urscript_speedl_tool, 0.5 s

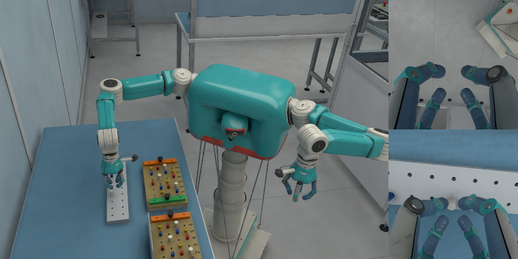R -276 964 1034, 1 100 0, -47 0 -88, 22, tips 0 -18 123, 17 0 123, 0 18 123, -17 0 123. L 358 802 833, 0 100 -1, -89 0 46, 32, tips 0 22 123, 22 0 123, 0 -23 124, -23 0 123. Base. Camera 1045, 2 56 83, 100 -4 0

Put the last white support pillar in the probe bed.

speedl(in_tool([-0.021, 0.015, 0.011, 0.00, 0.00, 0.00]), a=5) # right
rq_move(211) # right
set_thumb([0.000, 0.000, 0.000]) # right
set_index([0.000, 0.000, 0.000]) # right
set_middle([0.000, 0.000, 0.000]) # right
set_ring([0.000, 0.000, 0.000]) # right
speedl(in_tool([0.000, 0.000, 0.000, 0.00, 0.00, 0.00]), a=5) # left
rq_move(190) # left
set_thumb([0.000, 0.000, 0.000]) # left
set_index([0.000, 0.000, 0.000]) # left
set_middle([0.000, 0.000, 0.000]) # left
set_ring([0.000, 0.000, 0.000]) # left
set_base([0.000, 0.000, 0.000])
